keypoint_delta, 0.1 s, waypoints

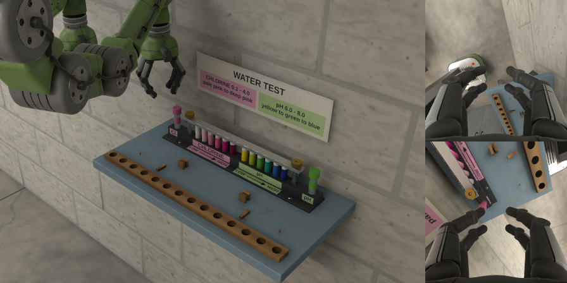R -130 613 1215, 0 100 1, -93 1 -37, 36, tips 19 -27 146, 18 25 147, -18 25 147, -18 -25 147. L -347 615 1275, 0 100 0, 88 0 48, 34, tips 19 25 147, 18 -25 147, -18 -25 147, -18 25 147. Base. Camera 770, 0 54 84, 100 -1 0

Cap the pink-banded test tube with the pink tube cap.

R456485451503501501496500494t500498500i500502500m500502500r500497500 L500500500505500501497500497t500501500i500500500m500500500r500500500 B500500499
